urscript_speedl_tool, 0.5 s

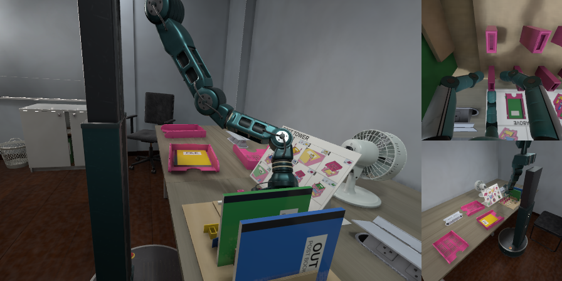R 261 403 594, 20 98 6, 22 -10 97, 36, tips 0 -26 153, 23 13 152, -23 13 152. Base. Camera 1211, 2 27 96, 100 -7 0

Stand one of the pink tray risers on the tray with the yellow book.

speedl(in_tool([0.000, 0.000, 0.004, 0.00, 0.00, 0.00]), a=5)
rq_move(226)
set_thumb([0.000, 0.026, 0.000])
set_index([-0.019, -0.010, -0.001])
set_middle([0.016, -0.008, 0.002])
set_base([0.000, 0.000, 0.000])
